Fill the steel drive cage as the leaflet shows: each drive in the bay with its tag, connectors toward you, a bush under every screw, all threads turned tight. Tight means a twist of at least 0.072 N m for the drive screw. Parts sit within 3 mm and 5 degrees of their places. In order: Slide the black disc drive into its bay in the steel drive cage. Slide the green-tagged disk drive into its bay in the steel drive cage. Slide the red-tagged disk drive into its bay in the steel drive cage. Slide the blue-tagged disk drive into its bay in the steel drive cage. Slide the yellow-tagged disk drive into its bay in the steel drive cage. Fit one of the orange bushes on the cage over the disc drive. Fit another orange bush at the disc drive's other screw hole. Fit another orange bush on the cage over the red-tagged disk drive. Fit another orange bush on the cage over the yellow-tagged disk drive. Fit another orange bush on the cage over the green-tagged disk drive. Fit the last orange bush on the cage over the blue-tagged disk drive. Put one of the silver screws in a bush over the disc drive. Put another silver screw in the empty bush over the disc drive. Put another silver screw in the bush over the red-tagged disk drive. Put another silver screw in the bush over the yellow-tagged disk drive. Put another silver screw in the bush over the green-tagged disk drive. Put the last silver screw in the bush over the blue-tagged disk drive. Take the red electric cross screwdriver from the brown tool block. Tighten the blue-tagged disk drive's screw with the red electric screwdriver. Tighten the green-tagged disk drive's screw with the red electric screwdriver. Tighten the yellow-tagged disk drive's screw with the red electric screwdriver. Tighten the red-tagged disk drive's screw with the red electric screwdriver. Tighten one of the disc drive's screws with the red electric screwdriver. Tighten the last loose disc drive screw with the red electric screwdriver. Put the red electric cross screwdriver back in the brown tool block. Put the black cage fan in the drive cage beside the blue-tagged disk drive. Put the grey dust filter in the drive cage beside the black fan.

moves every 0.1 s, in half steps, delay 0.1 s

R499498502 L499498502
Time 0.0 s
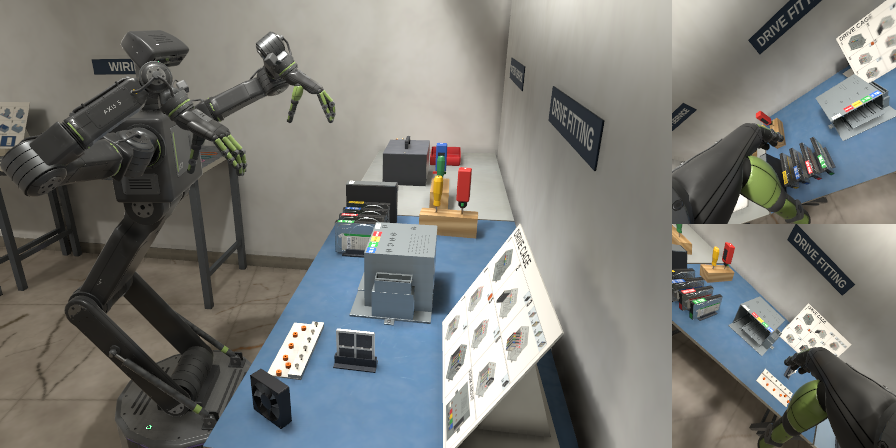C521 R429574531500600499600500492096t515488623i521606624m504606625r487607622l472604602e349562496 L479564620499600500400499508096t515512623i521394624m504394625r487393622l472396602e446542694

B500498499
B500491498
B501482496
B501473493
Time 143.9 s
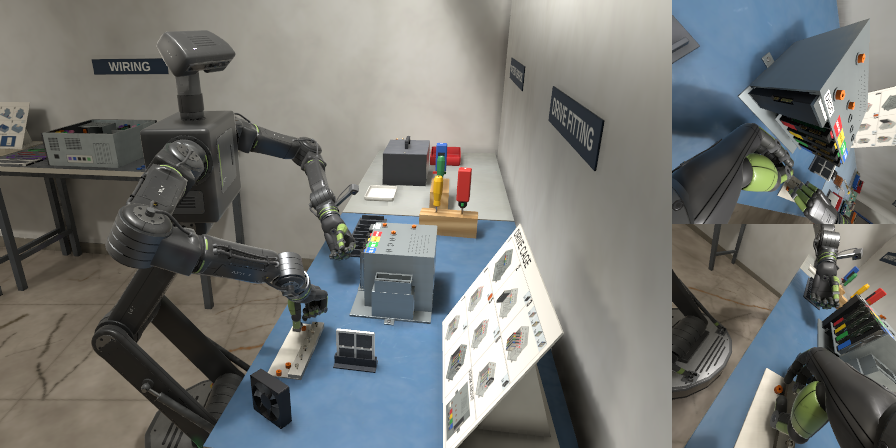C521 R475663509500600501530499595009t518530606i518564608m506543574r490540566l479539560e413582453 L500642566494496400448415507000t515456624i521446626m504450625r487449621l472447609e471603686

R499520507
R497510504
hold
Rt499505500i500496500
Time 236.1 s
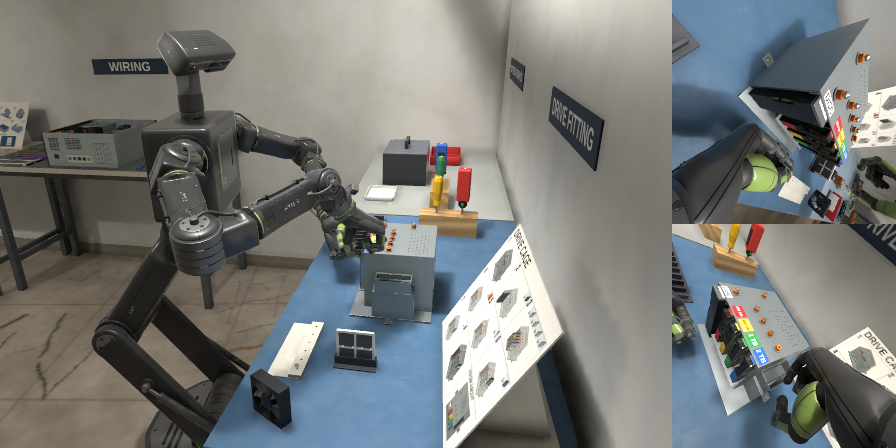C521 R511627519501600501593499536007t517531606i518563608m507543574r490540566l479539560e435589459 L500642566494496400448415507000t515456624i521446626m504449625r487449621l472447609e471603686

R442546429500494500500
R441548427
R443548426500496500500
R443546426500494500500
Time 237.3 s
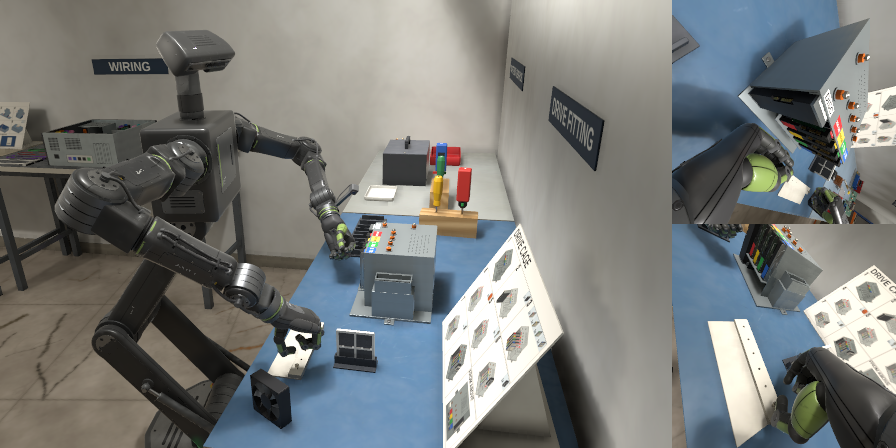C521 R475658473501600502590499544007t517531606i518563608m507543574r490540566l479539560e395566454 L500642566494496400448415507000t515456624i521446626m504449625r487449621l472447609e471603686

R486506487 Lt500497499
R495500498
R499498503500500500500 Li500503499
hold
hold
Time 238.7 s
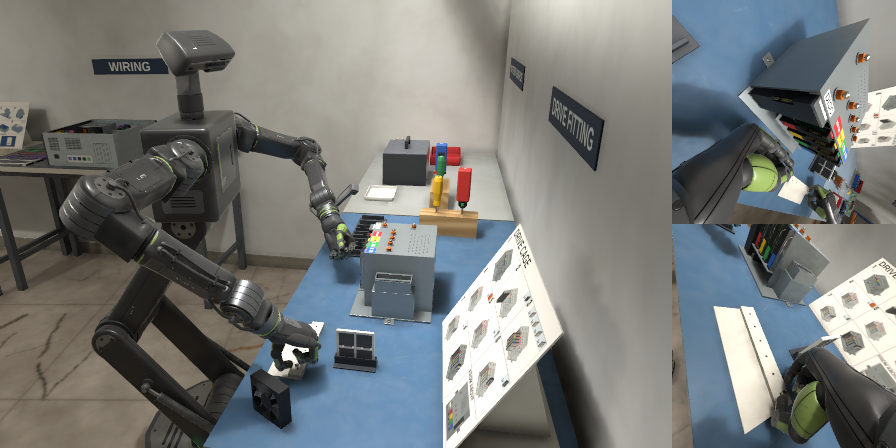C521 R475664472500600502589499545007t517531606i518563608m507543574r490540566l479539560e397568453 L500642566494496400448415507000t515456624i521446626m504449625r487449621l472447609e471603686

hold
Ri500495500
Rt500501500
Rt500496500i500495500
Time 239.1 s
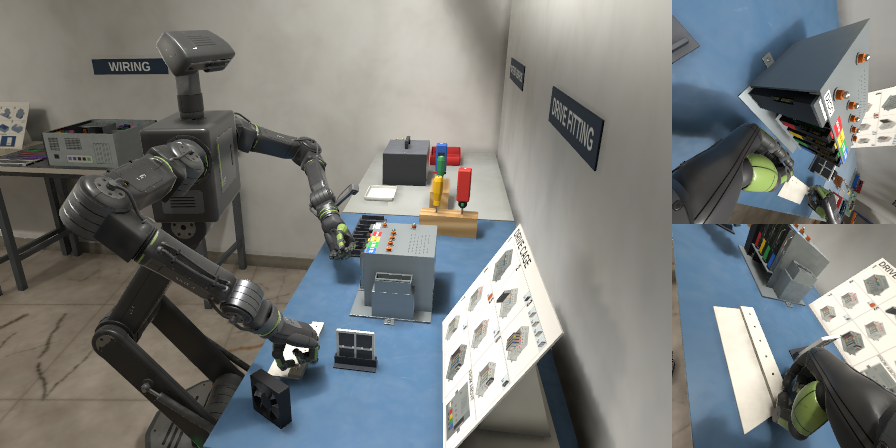C521 R475663472500600502589499545000t517536606i518558608m507543574r490540566l479539560e397568453 L500642566494496400448415507000t515456624i522446626m504449625r487449621l472447609e471603686

Rt500496500i501495500
Rt500500499i500499499
Rt501505498i501498498m500500498r500501498l500501498
R499498503m500500497r500500497l501500497
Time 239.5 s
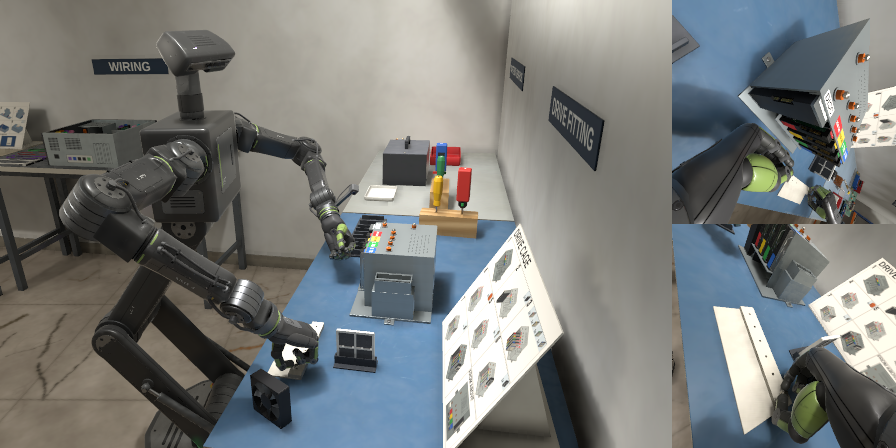C521 R475663472500600502589499545000t517533606i519553608m507543574r490540566l479539560e397568453 L500642566494496400448415507000t515456624i522446626m504449625r487449621l472447609e471603686

Rm500500497r500500497
Rt500504499i500496498m500500497r500500497l500500497
Rm500500497r500500497 Li499503499
Rm500500497r500500497l500500498 Lt500496499
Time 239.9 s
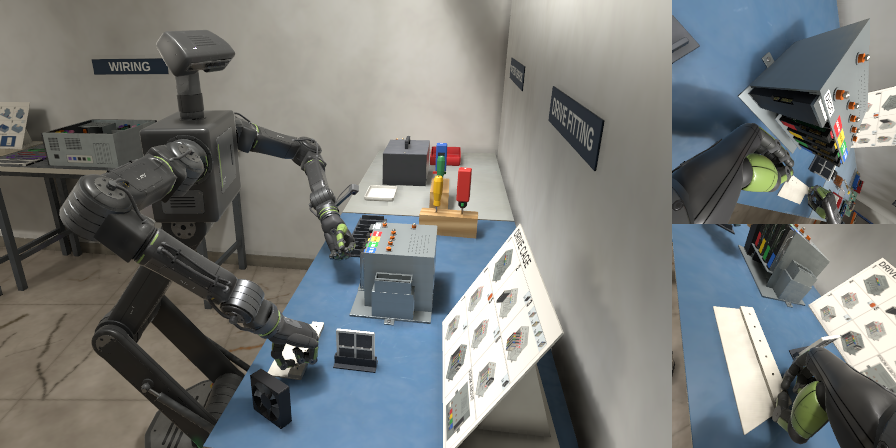C521 R475664472500600502589499545000t518535606i519554608m507543571r490540563l479539557e397568453 L500642566494496400448415507000t515456624i521446626m504449625r487449621l472447609e471603686

Rm500500497r500500497l501501498
R498492501
R498482501m500500497r500501498l500501498
R503472505
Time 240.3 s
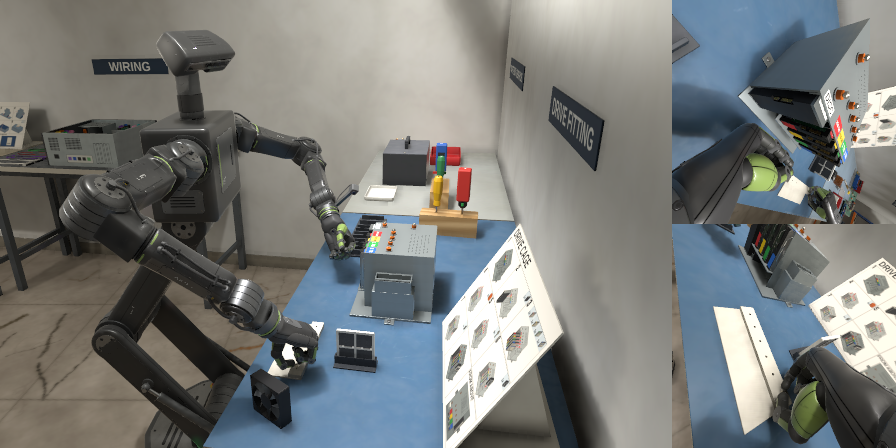C521 R475663472500600502589499545000t517535606i519554608m507544567r490540559l479540554e397568453 L500642566494496400448415507000t515456624i521446626m504449625r487449621l472447609e471603686

R508470514
R520468528502502499500m500501499r499501499l500501499 Lt500497499
R534462543502506499500
R545456560500506500500
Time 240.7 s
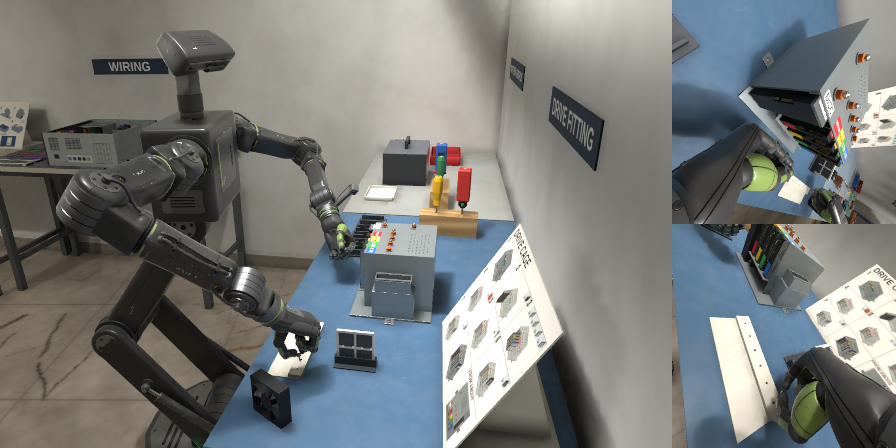C521 R478656476501600502590498544000t517535607i519554608m507544564r490541558l478541552e397566453 L500642566494496400448415507000t515456624i521446626m504449625r487449621l472447609e471603686

R555450573500506500500
R561444576502508499500 Li500503499
R561442576502508499500
R560444575500508500500
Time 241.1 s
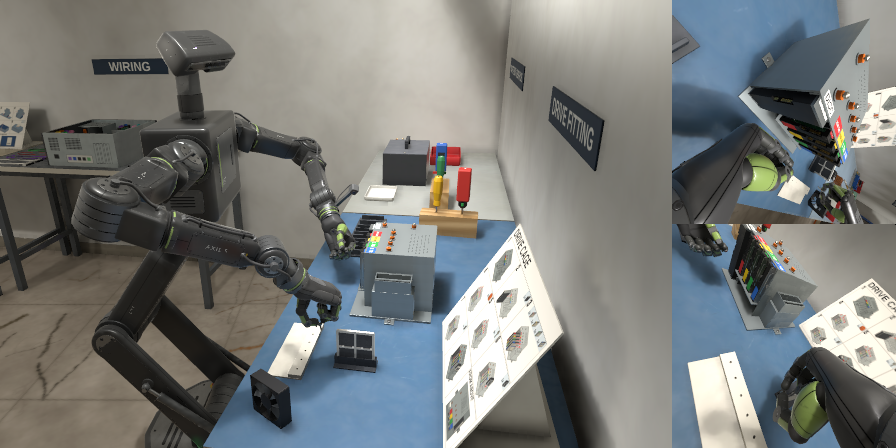C521 R489647489501600502591499541000t517535607i519554608m507544564r490541558l478542552e402570453 L500642567494496400448415507000t515456624i521446626m504449625r487449621l472447609e471603686

R559444577500508500500
R559444577500508500500
R559444577500508500500
R559444577500508500500e595540524
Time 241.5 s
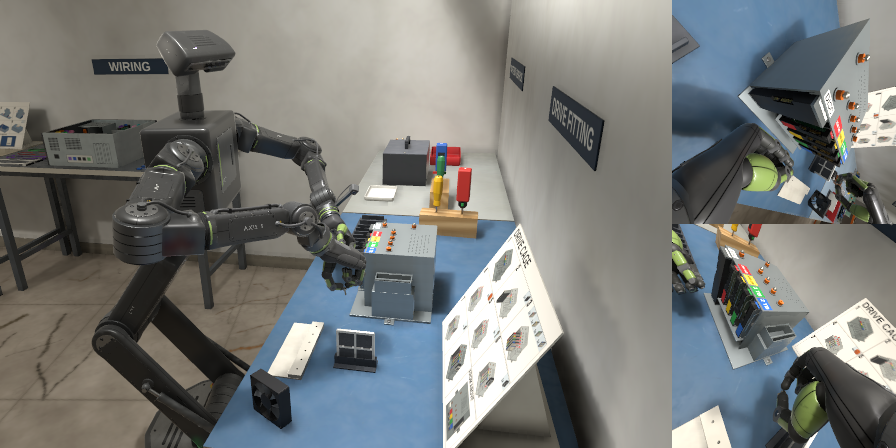C521 R504634506501600502594499535000t517535607i519554608m507544564r490541558l478542552e421585454 L500642566494496400448415507000t515456624i521446626m504449625r487449621l472447609e471603686

R559444577500508500500
R558448575500508500500
R558454580500508500500
R557466576499506498500
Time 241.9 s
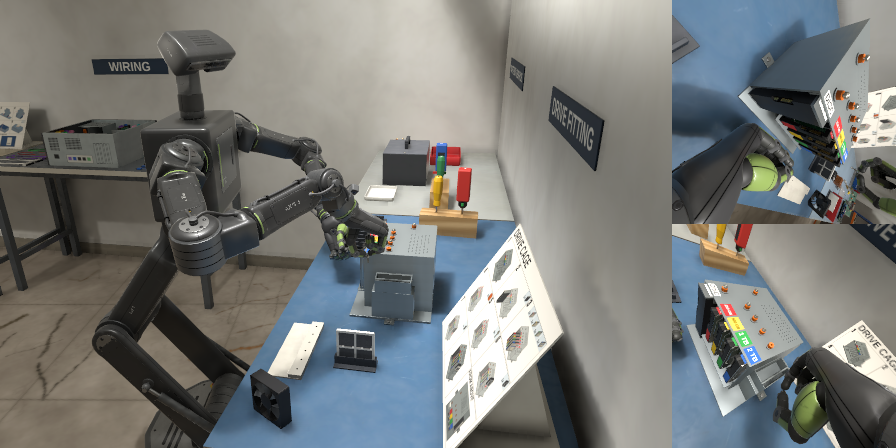C521 R515624521500600502596499529000t517535607i519554608m507544564r490541558l478542552e438590461 L500642566494496400448415507000t515456624i521446626m504449625r487449621l472447609e471603686

R549482567497506499500
R535500549
R519516531500502500500
R508518514
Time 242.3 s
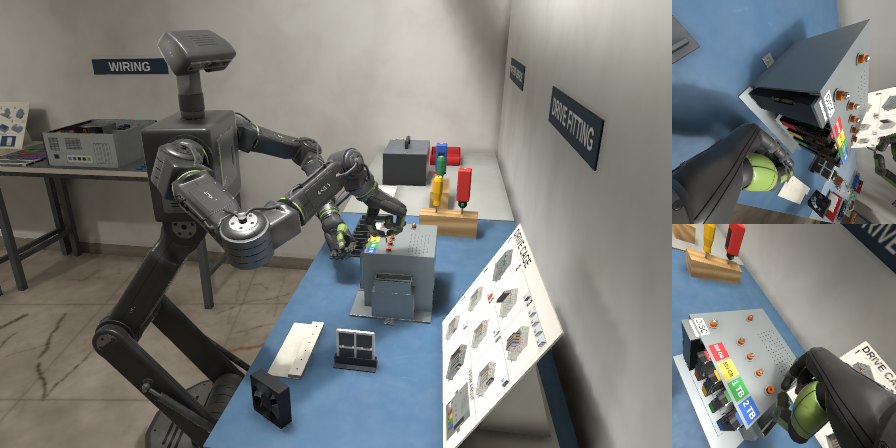C521 R527620535500600501597500525000t517535607i519554608m507544564r490541558l478542552e455592472 L500642567494496400448415507000t515456624i521446626m504449625r487449621l472447609e471603686

hold
hold
R497500499
hold
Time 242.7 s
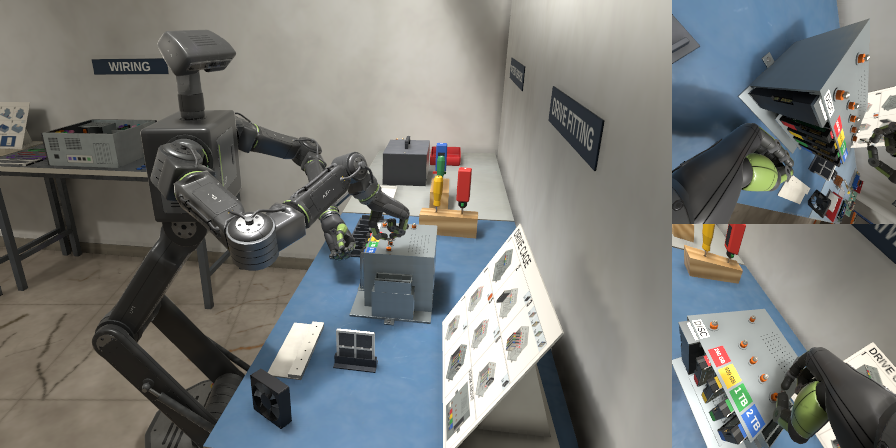C521 R528622536500600501597500525000t517535607i519554608m507544564r490541558l478542552e456594473 L500642567494496400448415507000t515456624i521446626m504449625r487449621l472447609e471603686

R496500502
R496504500
R496504497
hold
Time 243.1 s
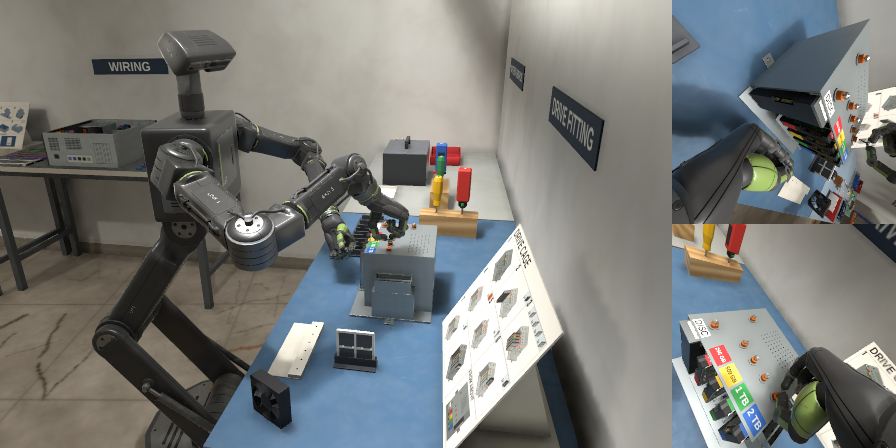C521 R528623536500600501597500525000t517535607i519554608m507544564r490541558l478542552e456594473 L500642567494496400448415507000t515456624i521446626m504449625r487449621l472447609e471603686

R498498501
hold
Rt500505497r500501500
R498500501
R496502502
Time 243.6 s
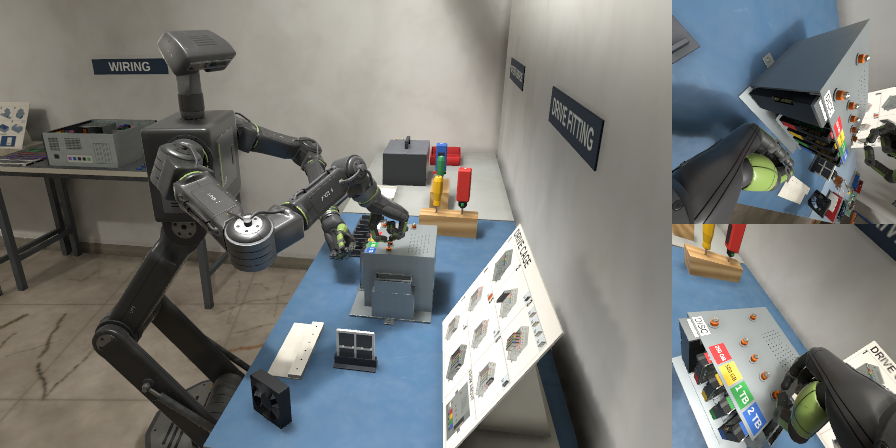C521 R528624536500600501597500525000t517535607i519554608m507544564r490542558l478542552e456594473 L500642567494496400448415507000t515456624i521446626m504449625r487449621l472447609e471603686

R496504502i501497499
hold
hold
hold
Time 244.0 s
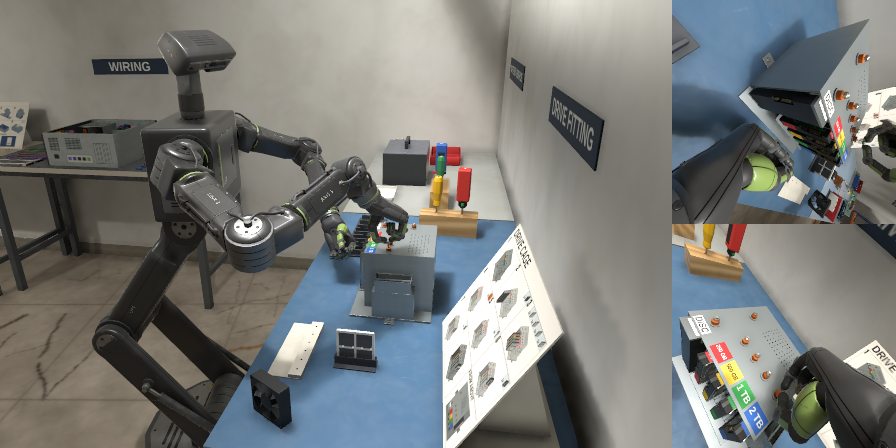C521 R528625536500600501597499525000t517535606i519554608m507544564r490542558l478542552e456595473 L500642567494496400448415507000t515456624i521446626m504449625r487449621l472447609e471603686

R498506501 L490498515e489502513
R498512501t500503498i500497498 L480498531e475504529
R496508502t500501499i500499499 L472498549e463496545
R496498502t500499500i500501500 L462496565e450490556
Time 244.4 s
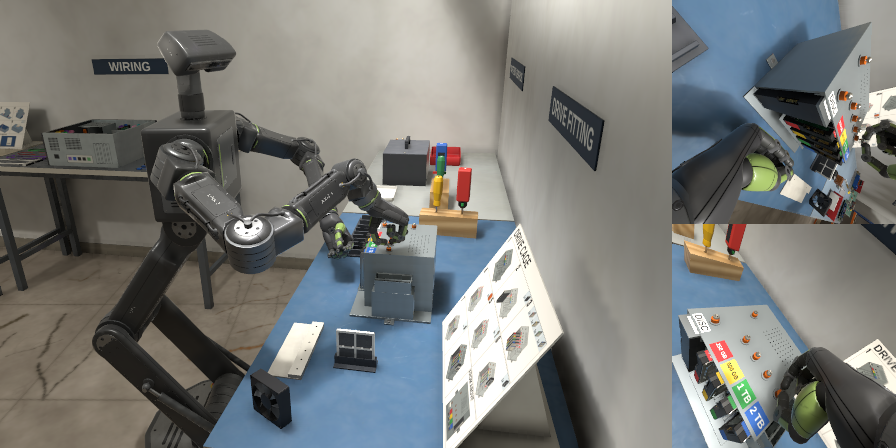C521 R528626536500600501597500525000t517535606i519554608m507544564r490542558l478542552e455595473 L498642570494496400448415507000t515456624i521446626m504449625r487449621l472447609e468604689

R496482502t500496501i500503500 L455496578e438480567
R498466501t500494501i500505500 L449498584
R500448500t500497500i499507499m500499504r500498503l500499502 L447498587
R500442500m500499507r500497504l501497503 L449498586
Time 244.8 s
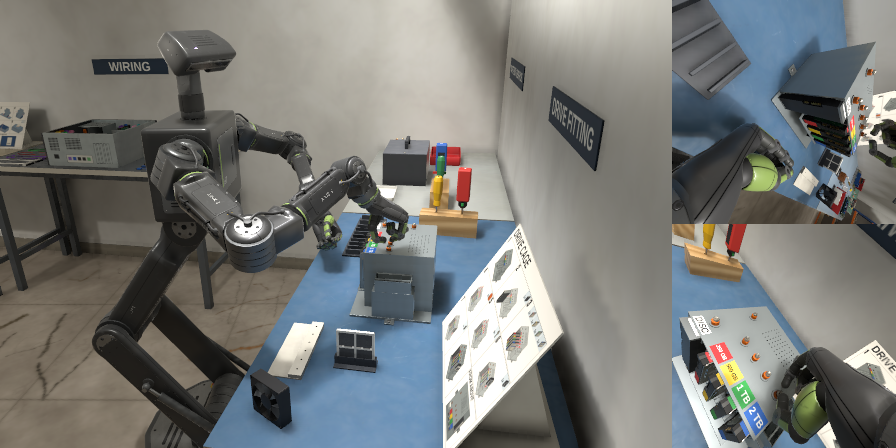C521 R528623536500600501597499525003t517532606i519558608m507544564r490542558l478542552e456594473 L489641586494496400448415506000t515456624i521446626m504449625r487449621l472447609e455600703

R499448498m499499507r500499506l501498504e509476500 L455498576
R499460498m499500505r500500505l501498503e506480499 L462498565
R499480498m500500503l500500502e505488502 L471498547
Ri500499500r500500502l500500502 L478498532
